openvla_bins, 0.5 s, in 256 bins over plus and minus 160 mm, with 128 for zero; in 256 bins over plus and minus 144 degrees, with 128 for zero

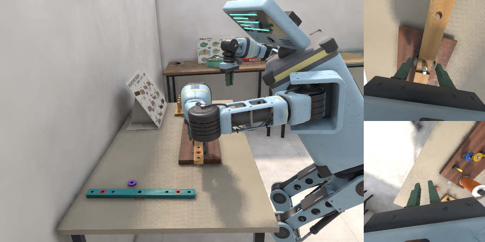R 266 -210 1512, 7 92 38, -74 30 -60, 20. L 73 70 1178, 7 92 38, -100 4 8, 60. Base. Camera 617, -7 -92 -38

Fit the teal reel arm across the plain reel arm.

128 128 128 128 128 128 46 105 91 94 128 121 125 139 128 128 128
